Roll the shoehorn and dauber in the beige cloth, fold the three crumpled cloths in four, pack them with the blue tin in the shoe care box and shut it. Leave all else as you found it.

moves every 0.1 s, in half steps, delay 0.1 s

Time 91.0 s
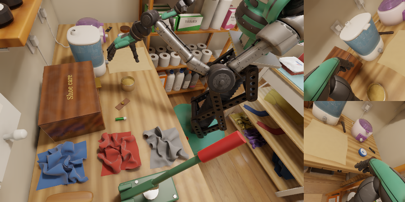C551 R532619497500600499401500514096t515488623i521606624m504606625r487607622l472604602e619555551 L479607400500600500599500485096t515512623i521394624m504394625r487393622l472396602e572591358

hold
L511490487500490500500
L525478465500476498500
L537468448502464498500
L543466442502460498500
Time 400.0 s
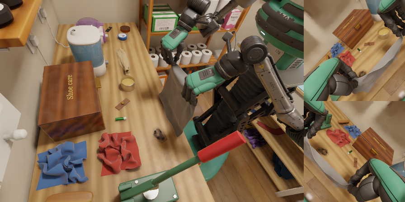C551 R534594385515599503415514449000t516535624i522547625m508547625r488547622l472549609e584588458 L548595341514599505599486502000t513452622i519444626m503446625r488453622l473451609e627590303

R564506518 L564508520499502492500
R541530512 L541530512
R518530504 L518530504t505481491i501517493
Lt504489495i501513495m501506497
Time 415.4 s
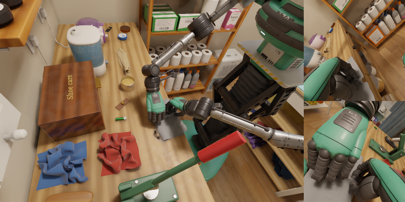C551 R521649350504600498527496404001t516544620i521559624m504562624r488560622l472562610e565579431 L543650356482598499527504404000t516455620i520441624m504439624r487441622l472439609e624582290

Rt501513495i500490497m500495499r500498500l500498500 Lt502487495i500511497m500505499r500502500
Rt501513495i499489497m500495499r500498500l500498500 Lm500505499r500502500l500502500
Rt501514494 Lt502486494i500512496m500506498r500502500l500502500
Ri499488496m500494499r500498500l500498500 Lt502485493i500513495m500506498r500503500l500503500
Rt502515493i499487495m500493498r500498500l500498500 Lm500506498
Li499513495
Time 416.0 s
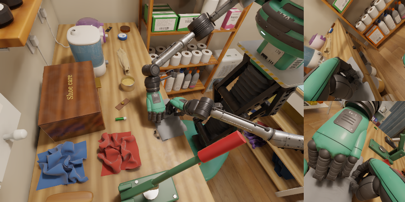C551 R521649350504600497527496404000t516544620i521558624m504560624r488557622l472559610e565579431 L543649356482598499527504404000t516455620i522442624m504441624r487444622l472442609e624582290

Rt502516493r500498500l500498500 Lt502484493
Lm501506498
Li499514495r500502500l500501500
Rt502516493i500486495m501493498
Lt502483492m500507497
hold
Rt502517492r500499500l500499500
Ri499485495m500492497
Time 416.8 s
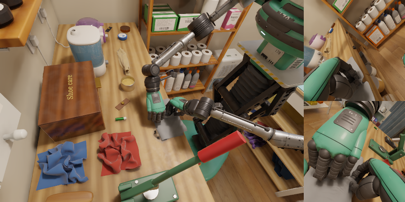C551 R521648350504600497527496404000t517545621i521558625m504560625r488554622l472556610e565579431 L543649356482598499527504404000t516455621i521442625m504442625r487446622l472444609e624582290

R498498502 L502498498i499515494l500501500
R498490502 L502490498
R496478500t502518492i499485494r500499500l500499500 L498476500r500501499
R496464500 L496464500
R494452499t501518492m501493497 L496452498r500501500
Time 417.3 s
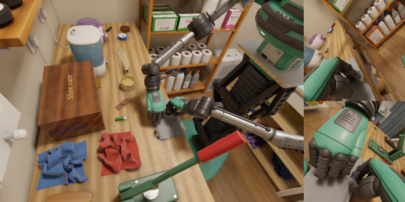C551 R521646350504600498527497404000t517545621i521558625m504558625r488554622l472555610e564578432 L543646356482598499527504404000t516455621i522442625m504442624r487446622l472445609e624581288

R494450501i499484494r500499500 L496450498m500506498
R494464499t501518491l500499500 L496464498
hold
Rm500492497 L500498500t502482492m501506497r500501500
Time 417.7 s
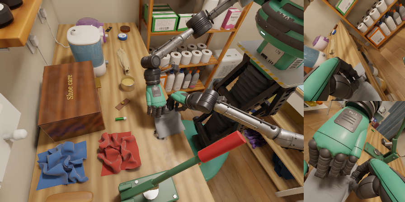C551 R520638350504600498527497404000t517545621i522558626m504558625r488553622l472554610e563577434 L542638356482598499527504404000t516455621i522442625m504443625r487446622l472445609e623580287

hold
Rt501519491r500499500
Ri498483493 Li498516494m500507497r500502499l500501500
hold
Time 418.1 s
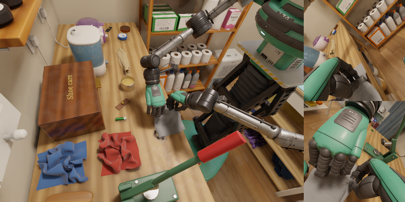C551 R520638350504600498527497404000t517546621i521558626m504557625r488552622l472554610e563577434 L542638356483598499527504404000t517455621i522442625m504443625r487447622l472445609e623580287

Lt502482491
Lt502481491
R500496500 L502496502i498516494
R506468501500500502500 L506468503500500502500
R510432503498500504500e491492537 L510432503498500504500i499517493
R509410509 L509410507498500504500m501507497r501502500l501501500
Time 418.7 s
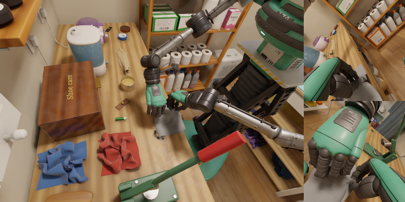C551 R520634350503600498527497404000t517546621i520559626m504557625r488551622l472554610e562577437 L542635356482598499527504404000t516455622i520442626m504443625r487447622l472446609e624578285

R504412516498500504500 L504414516496500504500
R493434535496502504500 L493436535498500504500
R485460554495502507500 L487464553498500504500
R487484549494500505500 L488484547
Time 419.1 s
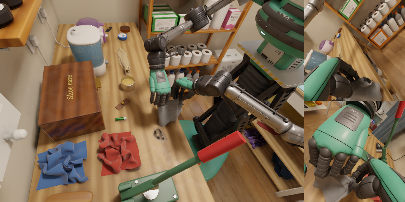C551 R520619355500600496527496404000t517546621i520559626m504557625r488551622l472554610e561575447 L542620360478598497527503404000t517455622i522443626m504443625r488448622l473447609e620577286

R493494527 L495494527
Rl500499500
hold
hold
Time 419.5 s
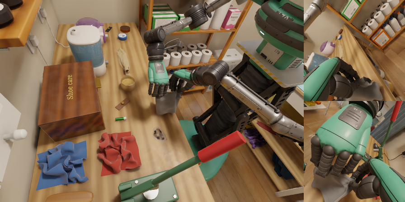C551 R519618360498600493527494404000t517546621i520559626m504557625r488551622l472554610e562575450 L541618365478597497527503404000t517455622i522443626m504443625r488448622l473447609e618578287

hold
hold
hold
hold
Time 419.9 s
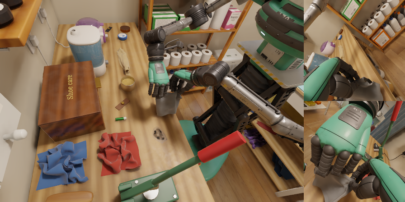C551 R519618359498600493527494404000t517546621i520559626m504557625r488551622l472553610e562575450 L541618365478597497527503404000t517455622i522443626m504443625r488448622l473447609e618578287

hold
hold
hold
hold
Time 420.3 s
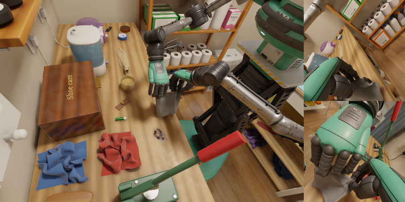C551 R519618359498600494527494404000t517546621i520559626m504557625r488551622l472553610e562575450 L541618365478597497527503404000t517455622i522443626m504443625r488448622l473447609e618578287

hold
hold
hold
hold
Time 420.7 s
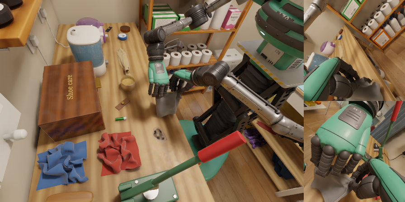C551 R519618359498600493527494404000t517546621i520559626m504557625r488551622l472553610e562575450 L541618365478597497527503404000t517455622i522443626m504443625r488448622l473447609e618578287

hold
hold
hold
R500500502494500499500 L500502502492500499500
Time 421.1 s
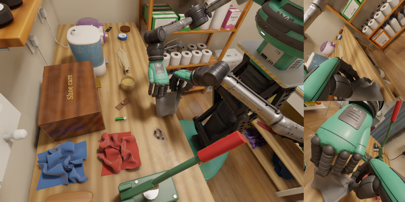C551 R519618359498600493527494404000t517546621i520559626m504557625r488551622l472553610e562575450 L541618365478597497527503404000t517455622i522443626m504443625r488448622l473447609e618578287

R498500502486500497500 L500502502484500498500
R498500504480502496500 L500500504480500498500
R499500506478502496500 L501502506480500496500
R501502508473500493500 L499502510473500495500
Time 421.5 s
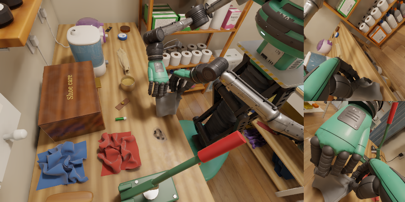C551 R519618359500599484526484405000t517546621i520559626m504557625r488551622l472553610e565577452 L541618365479597487527493404000t517455622i522443626m504443625r488448622l473447609e614578290

R499504508467500491500 L497504510467500491500
R497506510461500490500 L497504512461500490500
R497508510461500490500 L497506512461500488500
R497510512461500488500 L497506514461500488500
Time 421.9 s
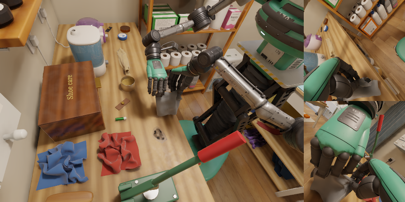C551 R519618361505592461525461411000t517546621i520559626m504557625r488551622l472553610e570581454 L541619366485592465526469408000t517455622i522443626m504443625r488448622l473447609e603576298

R497508512463500489500 L497506514465500489500
R497506508475500492500 L499504510475500494500
R500502502
hold
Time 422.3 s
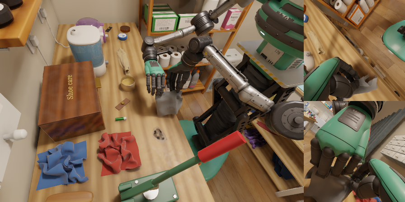C551 R518619362511581443522442422000t517546621i520559626m504557625r488551622l472553610e573584452 L540620368490584446523450417000t517455622i522443626m504443625r488449622l473447609e596574305

hold
hold
hold
hold
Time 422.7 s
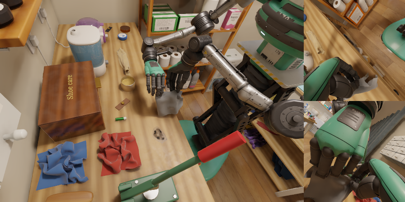C551 R518619362511582443522442421000t517546621i520559626m504557625r488551622l472553610e573584452 L540620368490584447523450417000t517455622i522443626m504443625r488449622l473447609e596575305

hold
hold
hold
hold
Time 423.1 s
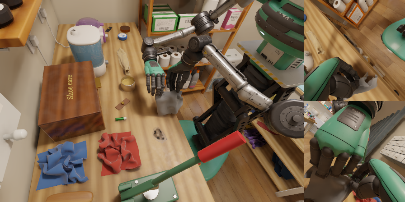C551 R518619362511582443522442421000t517546621i520559626m504557625r488551622l472553610e573584452 L540620368490584447523450417000t517455622i522443626m504443625r488449622l473447609e596575305

hold
hold
hold
hold
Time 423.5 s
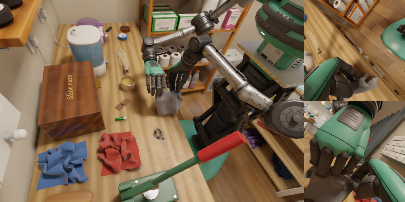C551 R518619362511582443522442421000t517546621i520559626m504557625r488551622l472553610e573584452 L540620368490584447523450417000t517455622i522443626m504443625r488449622l473447609e596575305

hold
hold
R494514521488502499500 L494514521490500497500
R488528543478502498500 L488528543479500494500
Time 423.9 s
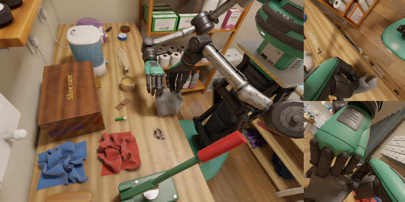C551 R518619362511581443522442422000t517546621i520559626m504557625r488551622l472553610e574584452 L540620368490584446523450417000t517455622i522443626m504443625r488449622l473447609e595574307

R485534558482502498500 L486530560482500496500
R484526560492502501500 L484526562492502501500
R482524564502502504500 L482524564502502504500
R482524568508502503500 L482524568509502505500e483488550
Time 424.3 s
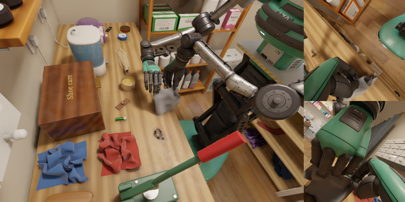C551 R515625373510575435520434427000t517546621i520559626m504557625r488551622l472553610e575584454 L537626379491578438522441422000t517455622i522443626m504443625r488449622l473447609e590574321

R481526572516500504500 L483526574517500506500e479480536
R479528576525500508500 L479528576525500508500e478476524
R477532577531500509500 L477534579531500509500e484482520
R477534575533500509500 L477534579535502511500e488486517
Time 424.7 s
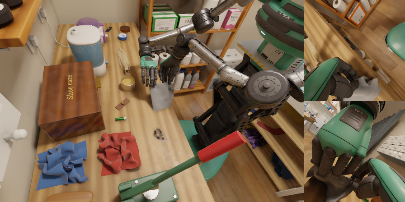C551 R511631388506583445523445420000t517546621i520559626m504557625r488551622l472553610e574581460 L533632393488585448524452416000t517455622i522443626m504443625r488449622l473447609e586570328

R479536572535500509500 L479536574535500511500e496494518
R482536568535500509500 L483536570537500511500e506508520
R482534564533500509500 L484536564537500511500e514518521
R482532562531500509500 L484536562535500511500
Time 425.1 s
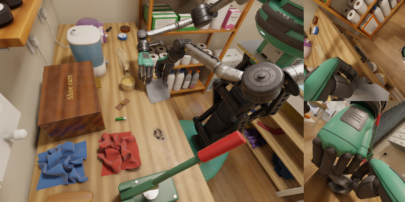C551 R507639403501594465525466409000t517546621i520559626m504557625r488551622l472553610e572577465 L529639409482593469526474407000t517455622i522443626m504443625r488449622l473447609e587570332

R483528558525500508500 L483532558533500511500
R487526551521500506500 L487528551531500509500
R488522541515500505500 L490522541527500507500
R491518531 L491516533519500506500
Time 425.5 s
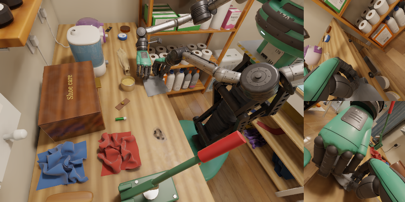C551 R504645415496598481526483405000t517546621i520559626m504557625r488551622l472553610e571575467 L526645420477597489527496404000t516455622i522443626m504443625r488449622l473447609e590573337

R494510519504500502500 L496510518511500505500
L499504508
hold
hold
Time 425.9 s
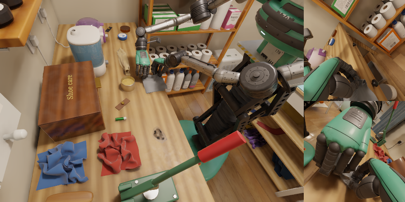C551 R503646418495599484527486405000t517546621i520559626m504557625r488551622l472553610e570575467 L525647424474597496527503404000t516455622i522443626m504443625r488449622l473447609e591574339

hold
R500500502506500501500t501517492i500483494l500501500 L500500504502500500500t502482492i498516494
R498498504512500503500t500507497i500490496m500498498r500504500l500504500 L499500508t500492496i498509496m500503498r500496500l499496500
R499498506515500505500t498492502i500499499m500503500r500508500l500507500 L497498510502500502500t499506501i499500499m500497500r500492500l500493500
R497498508513500505500t497489503i500500499l499507500 L497498508502500502500t499510502i499499499m500498500
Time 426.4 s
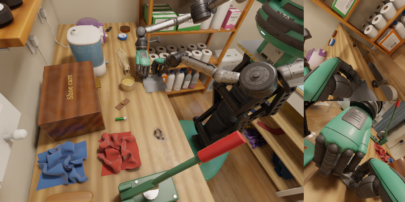C551 R502646419494599489527491404000t517546621i521559626m504557625r488553622l472555610e571574468 L525647425474597497527504404000t516455622i521443626m504443625r488447622l473445609e591574340

R499500508508500501500t498481503i500506499m500509500r500509499l500509500 L499500508t499517503i500492500m500492500r500492499l500491500
R497500508504500500500t499481502i500513500m500511501r500509499l500508500 L499498508t499518502i500487500m500489500r500491499l500491500
R497500508t500488500m500509500r500510500l500508500 L497498508t500512501r500490500l500491500
R497502512t500499500i500502500m500501500r500503501l501503500 L497496506t500501500i500499500m500499500r500497501l500497500
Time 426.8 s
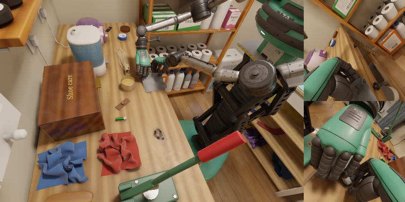C551 R502646421493600494527496404026t515526625i521567625m504567625r488565621l472566610e570574469 L524647426474596497527505404024t515473624i521434625m504434625r488436621l473434609e591573342

R496502520t500499500i500502500m500502500r500505500l501506500 L498490502t500502500i500498501m500498501r500495500l500494500
R493500531t500498500m500503500l500505500 L500478500r500497500
R493484529i500503500r500504500 L503466494t500504500i500496500m500496500r500495500l500495500e485492469
R492466523i500502500l500502499 L509458485t500501500i500499500m500499500r500499500l500499500e479488454
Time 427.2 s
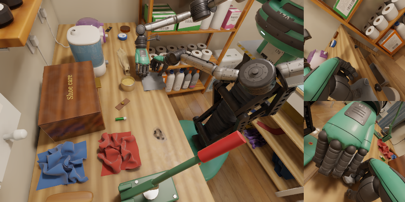C551 R501646425493600494527496404032t515524624i521571625m504570625r488571621l472572610e570573470 L524644427474596497527505404030t515476624i521431626m504431626r488430622l473428609e590573340

R492448525498500500500t500496500i500504500m500504500r500504500l500504500e499478530 L517452470502500498500t500504500i500496500m500495500r500496500l500496500e484490433
R493440531i500503500l500504500 L522448458502500496500i500496500
R498450526498508498500 L520456452501492494500
R504468520498516496500 L512468455501486494500
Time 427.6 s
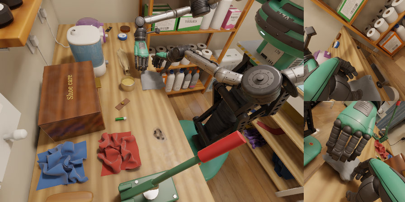C551 R499636430492599493527495404039t515520624i521574625m504574625r487575621l472576609e571569476 L527635421475597498527505404038t515479624i521426626m504426626r488426622l473424609e588572326

R508482517500520496500 L508478457501480494500
R507482513500520498500 L506480457502480496500t500502500i500499500m500499500r500498500l500498500
R509486509500526498500 L506484457504474496500t500506500i500495500m500495500r500495500l500495500
R511492505500532498500 L504490457504470496500
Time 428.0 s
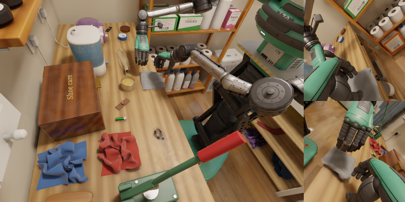C551 R501632434494600493513494401040t515520624i521574625m504575625r487575621l472577609e576567482 L529630412479598496540505409041t514481624i521425626m504425626r488424622l473422609e591574318

R510496503500536498500 L504492459504468496500
R511496505500538498500 L504492461504468496500
R511496505500538496500 L504492461504466496500
R509496505500538496500 L502492460504466496500
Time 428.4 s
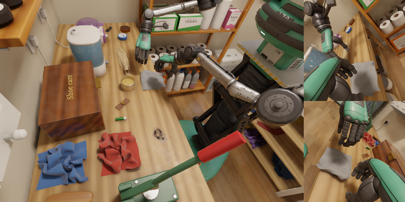C551 R503631435494600495488494401040t515519624i521575625m504575625r487575621l472577609e582566488 L530629404483598495560507420050t514486624i521421626m504420626r488421622l473419609e596577313

R508496503498536498500 L502492460504466496500
R508496503498536498500 L504492459506468495500
R510496503500536498500 L504492459506468495500
R510496503500538498500 L504492459504468496500
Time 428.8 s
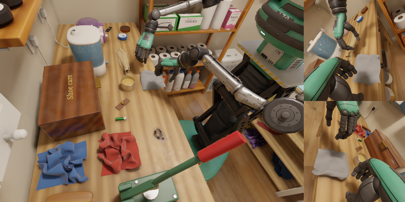C551 R504630435495600495463494407040t515519624i521575625m504575625r487575621l472577609e588563493 L531627396487599495577507436050t514486624i521421626m504420626r488421622l473419609e601580309

R510496503500538498500e517470527 L504492461504466496500
R509496505500538498500 L504492461504466496500
R509496505500536498500 L504492459504466496500e517506488
R508496503498534498500 L502492462504470496500
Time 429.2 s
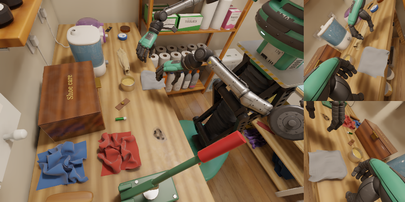C551 R506630436496600496440495420040t515519624i521575625m504575625r487575621l472577609e591557498 L532625388491600496590506456050t514486624i521421626m504420626r488421622l473419609e606583307

R506496499498522498500 L502494476502480498500
L501498490
hold
hold
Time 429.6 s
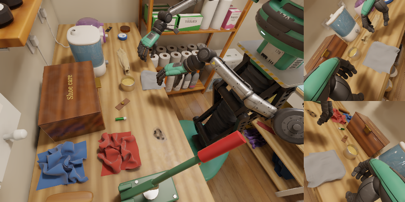C551 R507629436496600496430494428040t515519624i521575625m504575625r487575621l472577609e592556499 L532624383493600496594505467050t514486624i521421625m504420626r488421622l473419609e607583306

hold
hold
R503508490500514500500
R506516477502526498500
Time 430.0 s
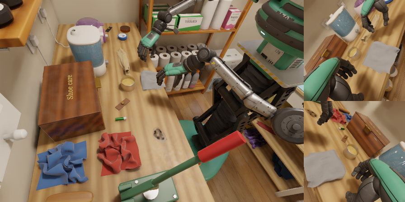C551 R507629436496600496430495429040t515519624i521575625m504575625r487575621l472577609e592556499 L532625384493600496594505467050t514486624i521421626m504420626r488421622l473419609e607583306

R509522469502532498500
R507520469502532500500
R507522471500532500500
R505522471500532500500
